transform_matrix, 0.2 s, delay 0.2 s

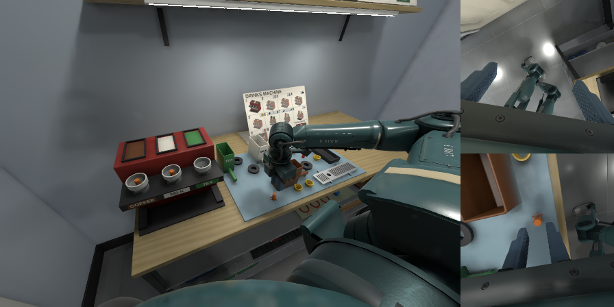R 318 -398 97, -4 -15 -99, -98 19 1, 26. L 340 400 350, 0 -1 -100, 65 -76 1, 110. Base. Head -34 38. Camera 101 -48 529, 65 -44 -62, -56 -83 0
right matrix: -0.189 -0.981 -0.043 0.318 -0.970 0.194 -0.147 -0.398 0.152 0.014 -0.988 0.097; gripper: 0.026
left matrix: 0.764 0.645 0.002 0.340 0.645 -0.764 -0.009 0.400 -0.005 0.008 -1.000 0.350; gripper: 0.110
base: 0.000 0.000 0.000
head: -0.593 0.663

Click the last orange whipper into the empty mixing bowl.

right matrix: -0.191 -0.981 -0.028 0.318 -0.971 0.193 -0.142 -0.399 0.144 0.001 -0.990 0.080
left matrix: 0.764 0.645 0.002 0.340 0.645 -0.764 -0.009 0.400 -0.004 0.008 -1.000 0.350
head: -0.591 0.662
